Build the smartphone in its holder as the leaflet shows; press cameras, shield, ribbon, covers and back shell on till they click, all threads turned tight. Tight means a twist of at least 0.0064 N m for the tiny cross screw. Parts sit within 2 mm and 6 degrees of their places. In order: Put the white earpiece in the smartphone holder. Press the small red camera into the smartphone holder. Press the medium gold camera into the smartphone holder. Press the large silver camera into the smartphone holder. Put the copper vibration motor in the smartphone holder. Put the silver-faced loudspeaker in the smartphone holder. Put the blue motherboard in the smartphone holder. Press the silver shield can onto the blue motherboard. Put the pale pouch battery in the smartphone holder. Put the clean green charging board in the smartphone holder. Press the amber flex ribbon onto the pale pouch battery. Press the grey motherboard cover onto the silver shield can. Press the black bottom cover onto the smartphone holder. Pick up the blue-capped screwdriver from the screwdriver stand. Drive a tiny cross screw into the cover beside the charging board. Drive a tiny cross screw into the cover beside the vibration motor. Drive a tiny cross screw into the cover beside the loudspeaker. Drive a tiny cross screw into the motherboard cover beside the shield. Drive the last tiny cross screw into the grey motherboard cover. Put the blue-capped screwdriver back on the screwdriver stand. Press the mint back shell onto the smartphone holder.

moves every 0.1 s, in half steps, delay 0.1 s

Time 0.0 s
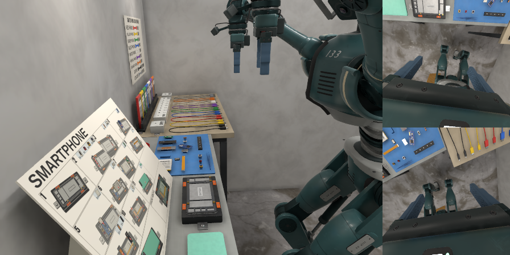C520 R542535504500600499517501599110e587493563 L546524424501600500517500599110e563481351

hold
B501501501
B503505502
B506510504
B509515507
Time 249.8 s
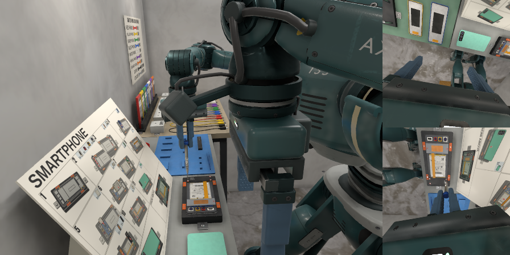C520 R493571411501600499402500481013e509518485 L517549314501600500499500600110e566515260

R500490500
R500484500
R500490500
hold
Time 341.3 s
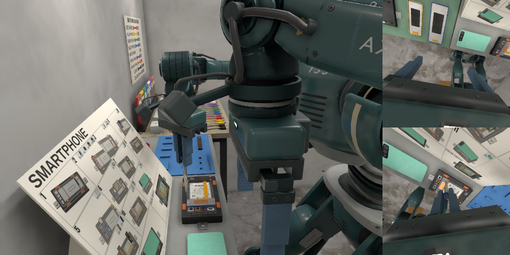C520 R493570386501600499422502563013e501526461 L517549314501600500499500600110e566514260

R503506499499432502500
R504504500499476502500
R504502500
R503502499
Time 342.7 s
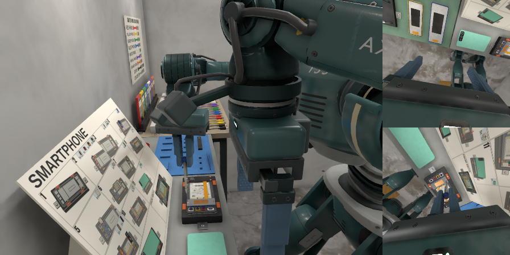C520 R494571386501600499404501526013e501527461 L517549314501600500499500600110e566514260

R503504499
hold
R500502500
hold
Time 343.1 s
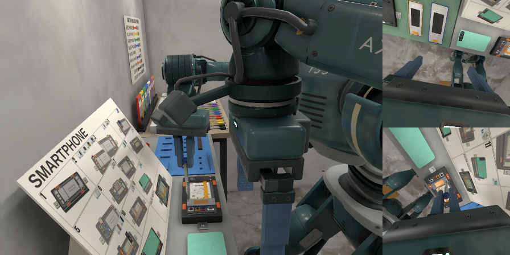C520 R494571386501600499404501526013e501528461 L517549314501600500499500600110e566514260

hold
R500504500
R502508501500506500500
R501508503501546498500
R501508503501590498500
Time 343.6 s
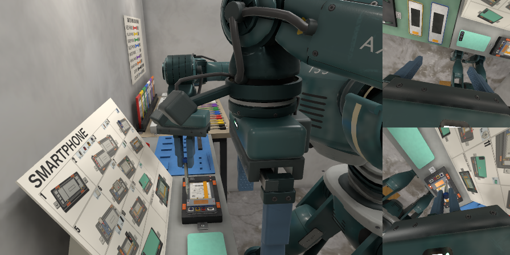C520 R494571386500600499405501533013e501528461 L517549314501600500499500600110e566514260

R499508502501612498500
R499508502501614498500
R502508501501614498500
R502508501501614498500
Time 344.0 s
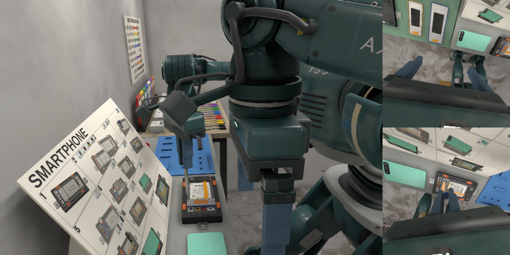C520 R494571386501600499460502592013e501527461 L517549314501600500499500600110e566514260

R500508500501614498500
R499508502501614498500
R501508503501616498500
R502508501501614498500
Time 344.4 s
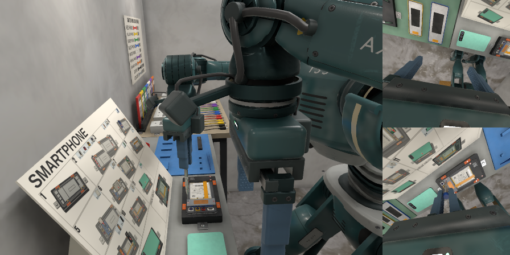C520 R494571386501600499534501594013e501527461 L517549314501600500499500600110e566514260

R500508500501616498500
R500508500501616498500e501492503
R500508500501616498500
R500506500501606498500
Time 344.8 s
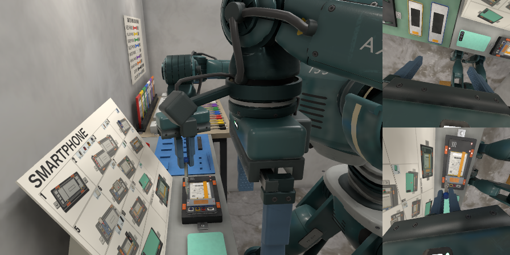C520 R494571386501600499597499524013e501526461 L517549314501600500499500600110e566514260

R500502500503566499500
R500496500
R500490500500504500500
R500484500
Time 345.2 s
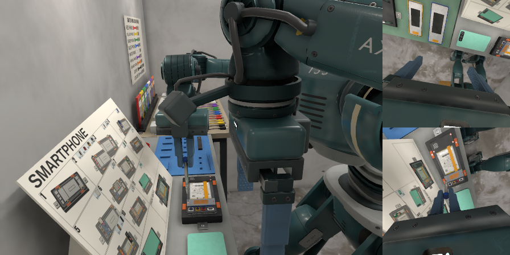C520 R494571386501600500599499485013e501524461 L517549314501600500499500600110e566514260

hold
R500496500
hold
hold
R500500500500452500500
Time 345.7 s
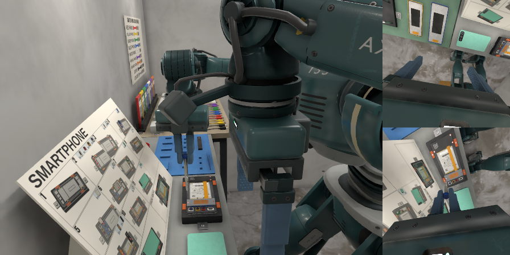C520 R494569386501600499599499484013e501523461 L517549314501600500499500600110e566514260

R498500499500404500500
R498500499500388500500
R497500501499388502500
R499500502499388502500
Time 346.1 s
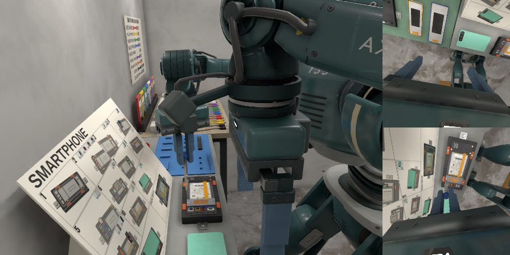C520 R494569386501600499587499550013e501524461 L517549314501600500499500600110e566514260

R499500502500386500500
R500500500500386500500
R500500500500388500500
R500500500500388500500
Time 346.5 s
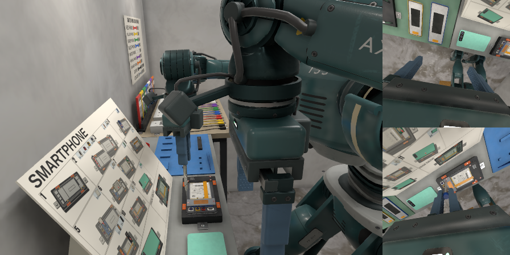C520 R493569386501600499518501598013e501525461 L517549314501600500499500600110e566514260

R498500499500386500500
R498504499500388500500
R497506501500386500500
R497508501499386502500
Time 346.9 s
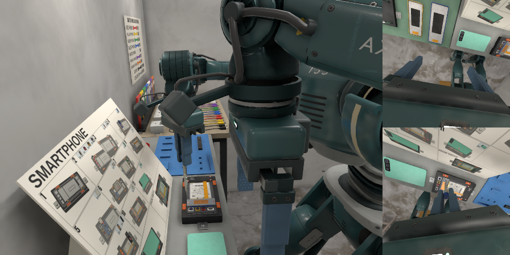C520 R493570386502600499437502577013e501527461 L517549314501600500499500600110e566514260

R500508500499396502500
R502506501502434501500
R504504500
R504502500500496500500
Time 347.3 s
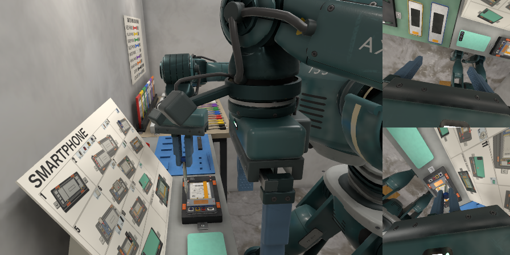C520 R493571386501600500404501528013e501528461 L517549314501600500499500600110e566514260

R503502499
R500502500
R500504500
hold
R500502500
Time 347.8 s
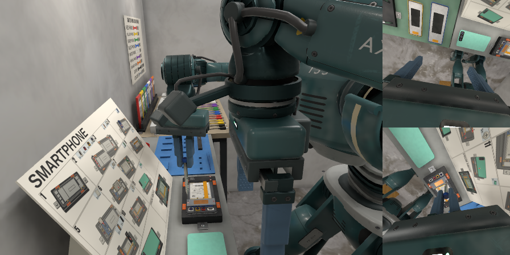C520 R494571386501600500403501526013e501528461 L517549314501600500499500600110e566514260

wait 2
R497498501
R496496500
hold
R503500499
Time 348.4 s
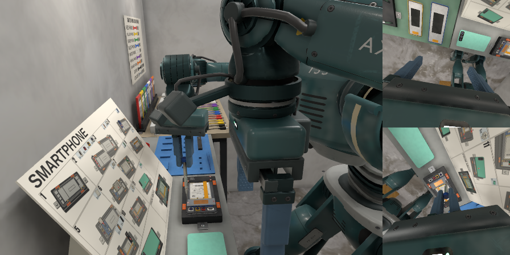C520 R493571386501600500404501526013e501528461 L517549314501600500499500600110e566514260

hold
R502502501
R502504501
hold
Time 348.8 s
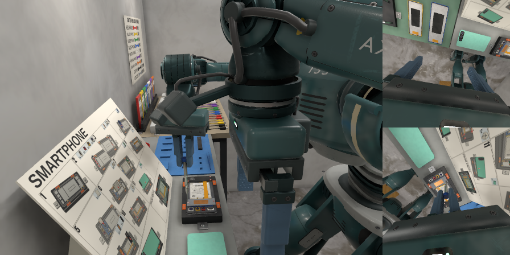C520 R494571386501600500404501526013e501528461 L517549314501600500499500600110e566514260

R500502500
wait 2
R497498498
R495496497
R498496499
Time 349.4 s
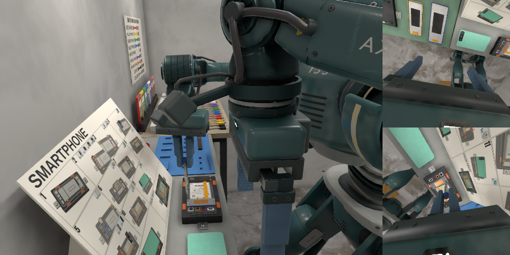C520 R494571386501600500404501526013e501528461 L517549314501600500499500600110e566514260

R503500502
R504502500
hold
R500502500
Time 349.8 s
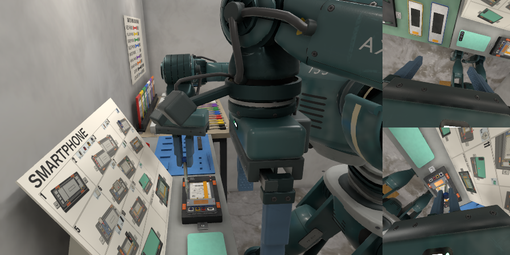C520 R494571386501600500404501526013e501528461 L517549314501600500499500600110e566514260

R500504500
hold
hold
R500504500
R502508501500508500500
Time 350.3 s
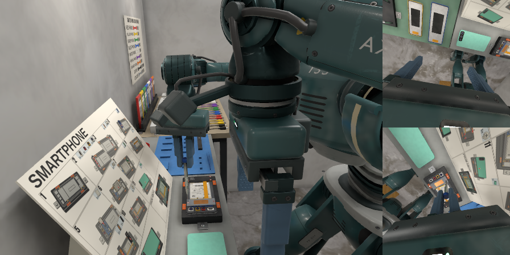C520 R494571386501600500404501526013e501528460 L517549314501600500499500600110e566514260

R502508501500548500500
R502508501500590500500
R500508500499608497500
R500508500499614497500
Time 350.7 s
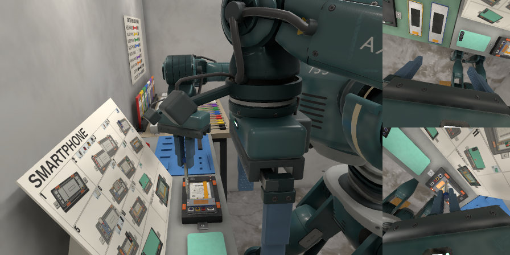C520 R494571386500600499419501558013e501528461 L517549314501600500499500600110e566514260

R500508500501614498500
R500508500500612500500
R500508500500614500500
R500508500500616500500
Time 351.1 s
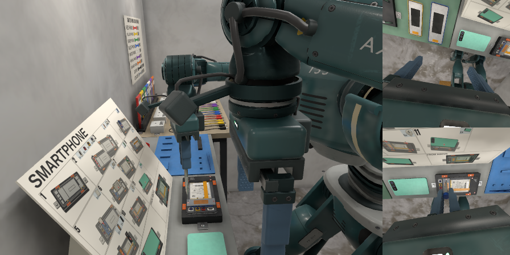C520 R494571386501600499490501600013e501528461 L517549314501600500499500600110e566514260

R500508500501616498500
R500508500501612498500
R502508501500614500500
R502508501500614500500
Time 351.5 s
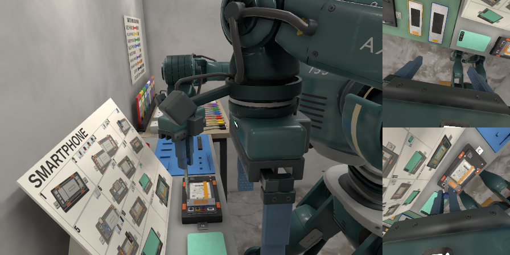C520 R494571386501600500561500579013e501527461 L517549314501600500499500600110e566514260

R501508503499614497500
R499508502499614497500
R500508500501614498500
R502508501501614498500
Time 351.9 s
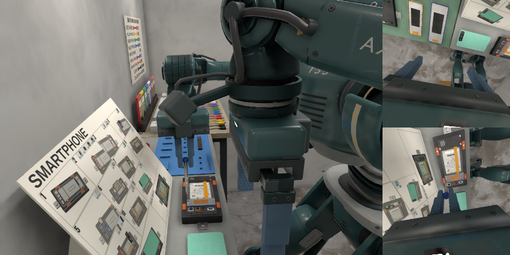C520 R494571386501600499600499494013e501527461 L517549314501600500499500600110e566514260

R502508501501614498500
R500508500501614498500
R500508500501614498500
R500508500501614498500
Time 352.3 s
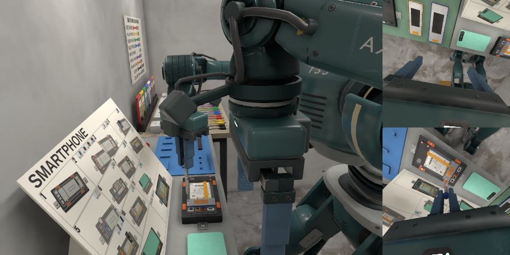C520 R494571386501600499569499427013e501526461 L517549314501600500499500600110e566514260

R502508501501614498500
R502508501501614498500
R500508500501614498500
R500506500501608498500
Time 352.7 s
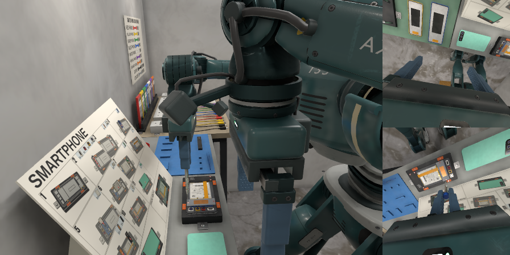C520 R494571386501600499479499402013e501525461 L517549314501600500499500600110e566514260

R500502500501568498500
R500498500
R500490500500504500500
R500484500
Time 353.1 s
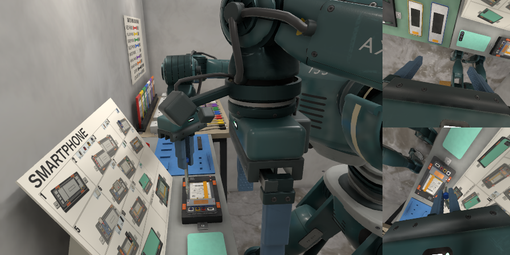C520 R494571386501600499434500425013e501525461 L517549314501600500499500600110e566514260

R500488500
hold
hold
hold
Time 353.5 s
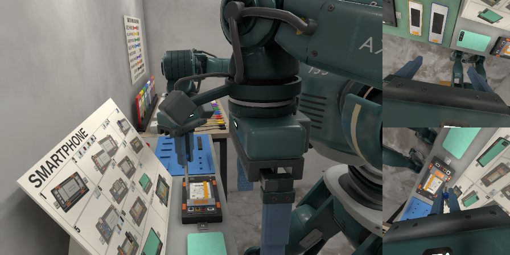C520 R494569386501600499434500425013e501524461 L517549314501600500499500600110e566514260

R500500500500452500500
R499500502500402500500
R497500501500388500500
R497500501500388500500
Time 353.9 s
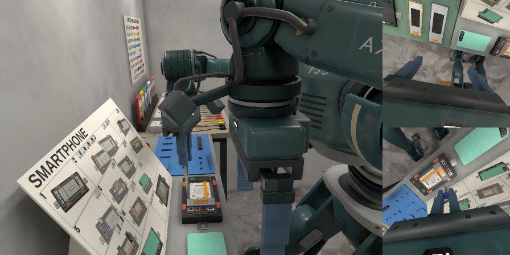C520 R494569386501600499475500403013e501524461 L517549314501600500499500600110e566514260

R500500500500386500500
R500502500499386502500
R500502500499386502500
R499500502500386500500
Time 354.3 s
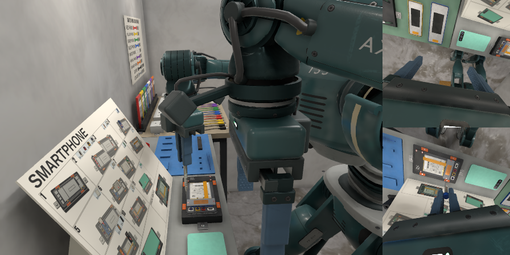C520 R494569386501600499558499418013e501525461 L517549314501600500499500600110e566514260

R500500500500386500500
R498500499500386500500
R498500499500386500500
R500500500500386500500
